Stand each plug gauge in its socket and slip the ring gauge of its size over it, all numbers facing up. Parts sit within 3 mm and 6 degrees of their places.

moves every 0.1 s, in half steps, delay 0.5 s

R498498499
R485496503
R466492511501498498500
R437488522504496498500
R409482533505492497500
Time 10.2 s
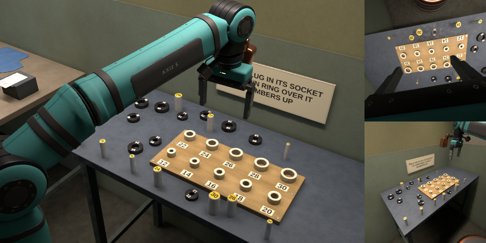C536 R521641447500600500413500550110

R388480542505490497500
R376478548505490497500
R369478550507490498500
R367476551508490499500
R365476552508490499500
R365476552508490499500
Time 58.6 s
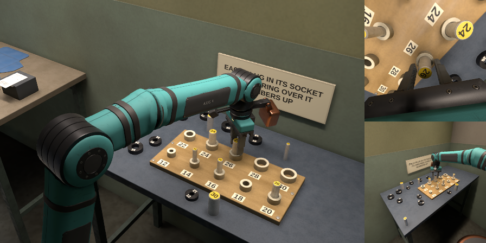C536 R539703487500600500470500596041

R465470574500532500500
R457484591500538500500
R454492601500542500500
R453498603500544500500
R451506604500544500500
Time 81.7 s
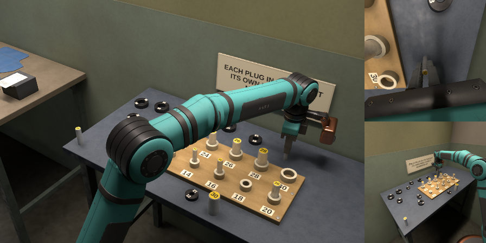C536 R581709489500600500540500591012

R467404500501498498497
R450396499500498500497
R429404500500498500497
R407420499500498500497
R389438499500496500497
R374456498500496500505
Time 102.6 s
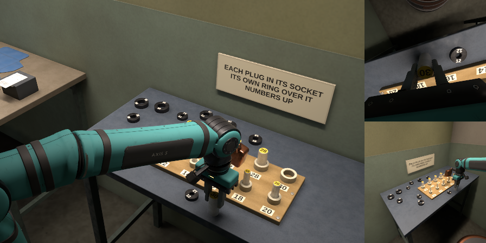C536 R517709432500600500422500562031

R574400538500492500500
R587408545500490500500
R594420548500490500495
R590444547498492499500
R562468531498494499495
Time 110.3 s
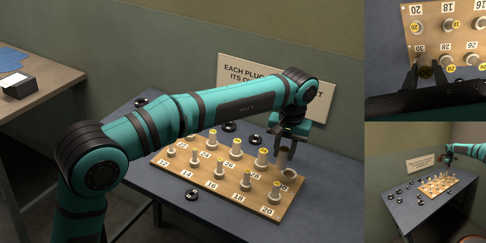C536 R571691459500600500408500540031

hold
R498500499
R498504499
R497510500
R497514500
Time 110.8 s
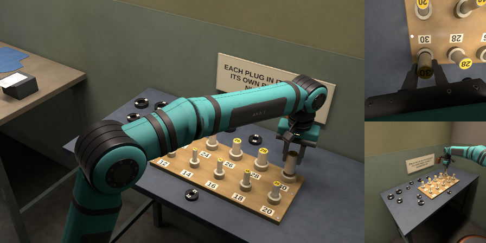C536 R576696462500600500408500538031

R497516500
R498520499
R498520499
R496520499
R496514499
R497510500
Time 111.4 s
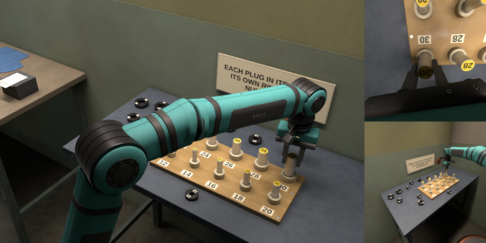C536 R576699462500600500408500538031

hold
hold
R498502499500500500514
hold
hold
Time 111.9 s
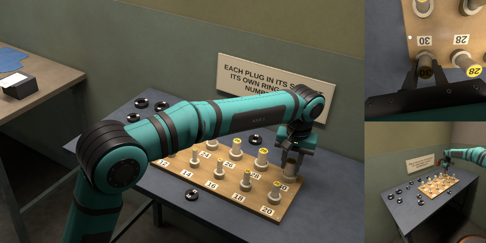C536 R576704462500600500408500538031

hold
hold
hold
hold
R496482499
R496464499
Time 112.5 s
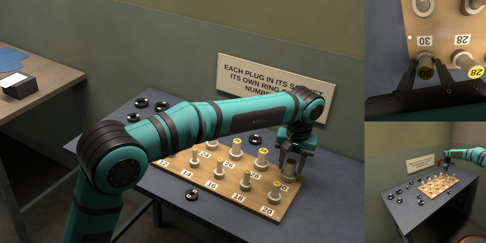C536 R577705462500600500408500538045

R494440501
R491424505501498498500
R477424520500494500500
R460434538500488500500
R438456560500482500500
R418474578500476500500
R403486592500474500500
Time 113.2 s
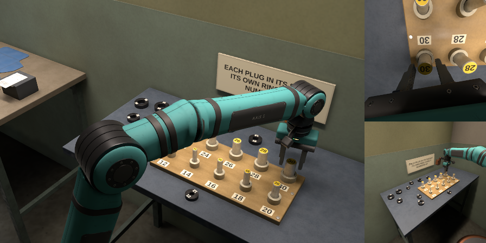C536 R576697462500600500408500538045

R398492598500472500531
R396496601500472500500
R396498601500470500500
R394498603502470501500
R394498603502470501500
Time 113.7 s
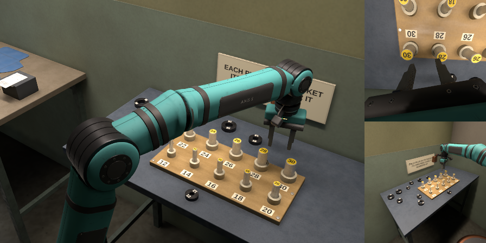C536 R564689475500600500403500526045

R394498603502470501500
R394498603500470500500
R396498601500472500500
R396500601502472501500
R396504601502472501500
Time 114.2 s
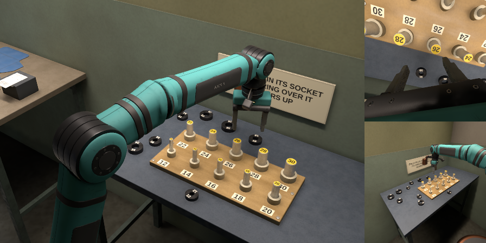C536 R543688496500600500400500505076

R397508600502470501500
R397516600502470501500
R398524598502472501500
R401534598500472500500
R401538598500472500500
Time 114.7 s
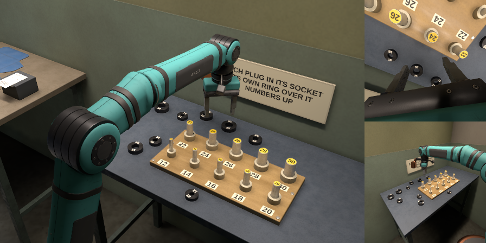C536 R524689515501600500401500486076

R401538598500472500500
R399540596502472501500
R400540595502472501500
R404540593502472501500
R413540585502476501500
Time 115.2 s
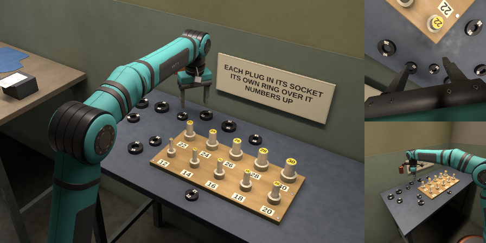C536 R501694538501600500407501464076

R425544573502478501500
R445542551502484501500
R464534533
R483520515500496500500
hold
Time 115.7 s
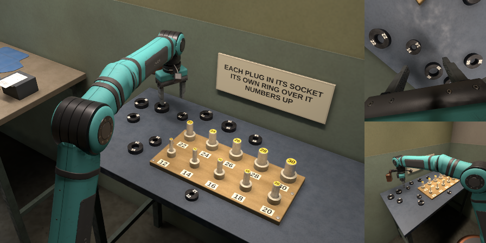C536 R481703558501600500416500446076

hold
hold
hold
hold
hold
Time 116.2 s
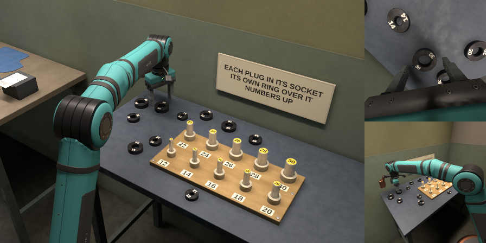C536 R473710566501600500420500440076

R504496495
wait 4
R501508498
R503522500
R503534500
R503540500502500501495
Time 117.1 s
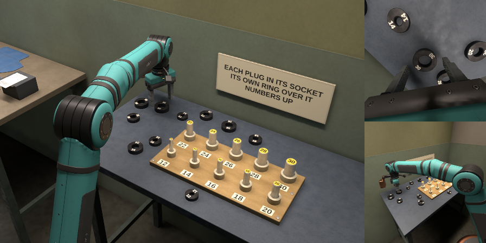C536 R474710565501600500420500440076

R501532498
R500520497500500500495
R500508497500500500500
hold
hold
R501496498500500500495
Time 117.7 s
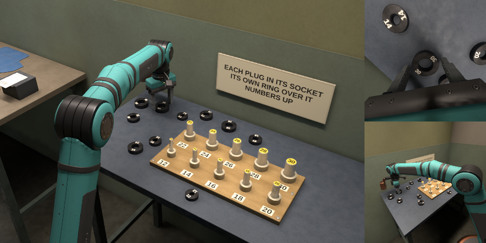C536 R474717566500600500420500440071

hold
R501496498500500500495
hold
R500496497500500500495
hold
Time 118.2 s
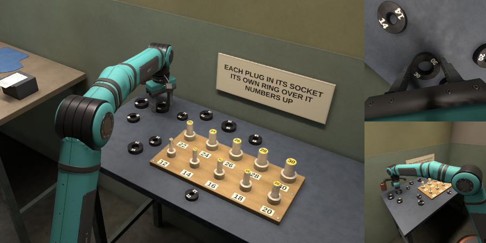C536 R474718566500600500420500440061

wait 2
R505482494
R509466489
R523446474
R538434458502502501500
R562428437502504501500
R577430421
R589436409500504500500
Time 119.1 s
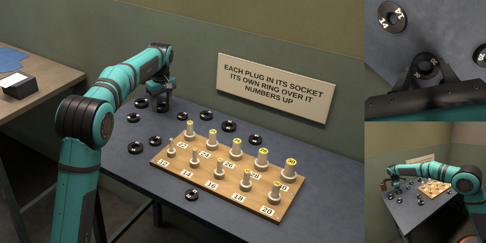C536 R474717566500600499420500440058

R594444403500504497500
R598446401500506497500
R596448400498506499500
R596448400500506500500
R596452400
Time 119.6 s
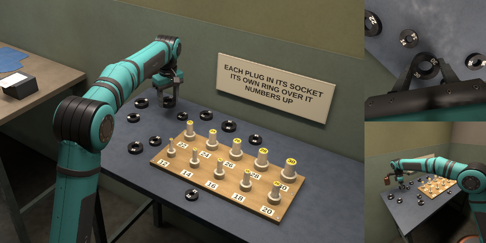C536 R484705555500600500419500442058

R598460401500504500500
R599468400498506499500
R600478398498506499500
R601486396498506499500
R600490395
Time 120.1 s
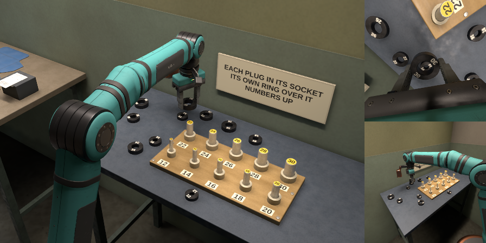C536 R504695535500600500417500445058

R600492395500506500500
R600494395
R601496396500506500500
R601496396
R601496396498506499500
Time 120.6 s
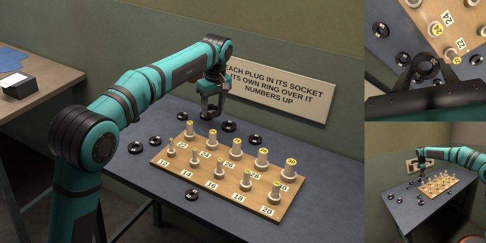C536 R525690514500600500415500448058

R601496396
R600496398500506497500
R600496398500506497500
R597498398
R590504408498504499500
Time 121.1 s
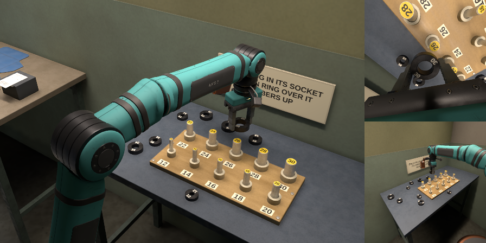C536 R546690493499600501413500451058

R577510421500504500500
R554516443
R534516463
R515512481
R506504492
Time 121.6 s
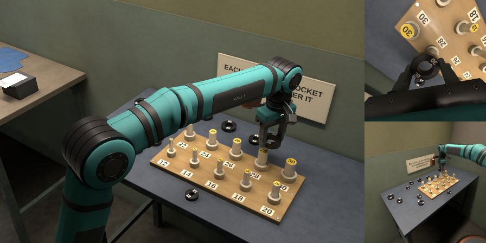C536 R567690472500600501411500454058

hold
hold
hold
hold
hold
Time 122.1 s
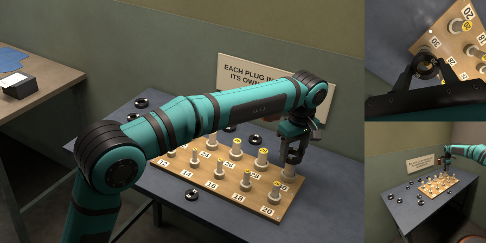C536 R576693462500600501411500455058

R494494501
R493494502
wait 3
R498500499
R497504498
R497510498
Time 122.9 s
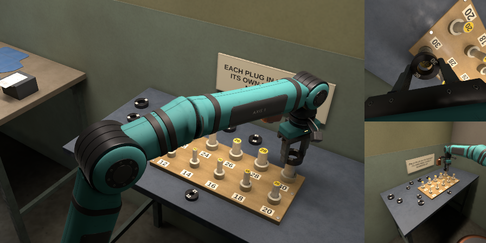C536 R576693462500600501411500455058

R496514499
R497522500
R497528500
R498536499
R497542500
R498542499
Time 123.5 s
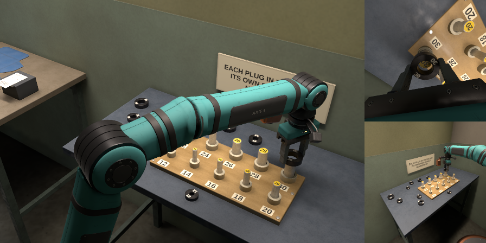C536 R576695462500600501411500455058

R497538500
R497530500
R496522499
hold
hold
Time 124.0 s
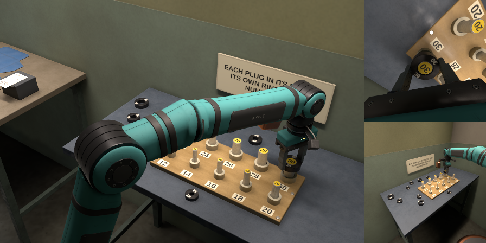C536 R576702462500600500411500455058

R497502500500500500500
hold
hold
R497502500500500500514
hold
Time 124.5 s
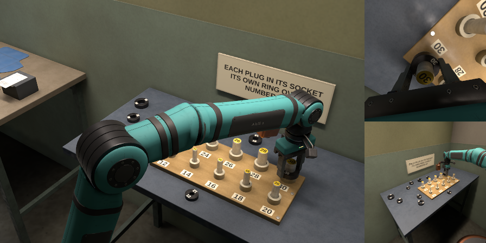C536 R576708462500600500411500455058

hold
hold
hold
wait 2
R498480499
R497464500
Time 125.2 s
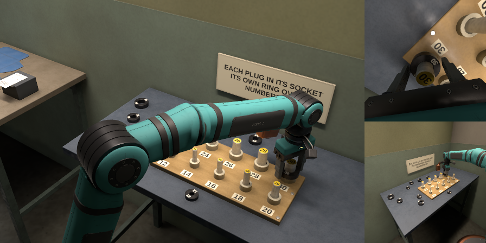C536 R576708462500600500411500455072

R494438511
R487424526500498500500
R478420554500494500500
R471428579500490500495
R464448604500488500500
R459470620500486500497
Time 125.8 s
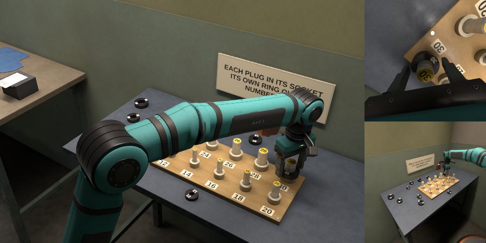C536 R576704463500600500411500455072

R456496628500484500500
R455520630500484500500
R457544624500486500500
R459562618501486498500
R463574606503488500500
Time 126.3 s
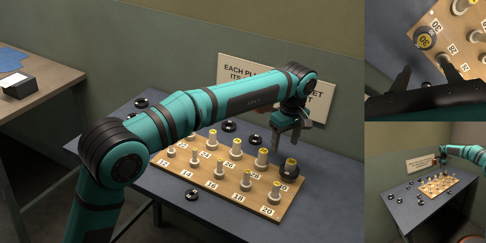C536 R571691479500600500414500450064

R467574591503488500500
R475564567
R483550545500494500500
R490530523
hold
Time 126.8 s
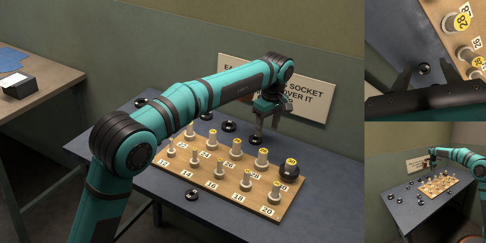C536 R563700504500600500419500441064

hold
hold
R497498500
hold
R497504500
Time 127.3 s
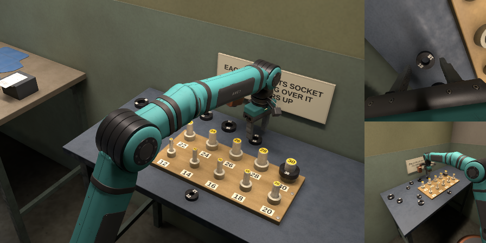C536 R560711514500600500422500438064

R498512499
R498524499
R498532499
R497532500500500500495
R496522499
R496512499500500500495
hold
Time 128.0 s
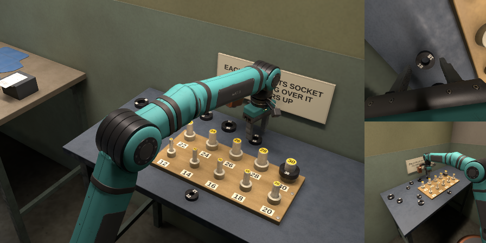C536 R560712514500600500422500438064

hold
hold
R498496499500500500495
hold
R498496499500500500495
